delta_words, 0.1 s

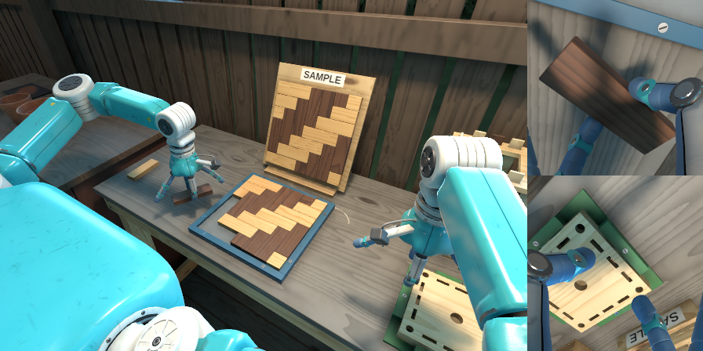R 235 438 310, 0 100 0, 48 0 87, 43, tips 0 -28 123, 93 0 112, 0 28 123, -94 0 110. L -215 524 628, -1 100 0, 45 0 -90, 32, tips 0 23 123, 87 0 115, 0 -23 124, -91 0 113. Base. Camera 588, -2 60 80, 100 4 0

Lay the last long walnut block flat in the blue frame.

R right 0 close 1t500500500i503500497m500501500r498500498 L right 33 down 1 near 8 ccw 9 close 15t500496498i500500500m500507498r499500500 B500500500
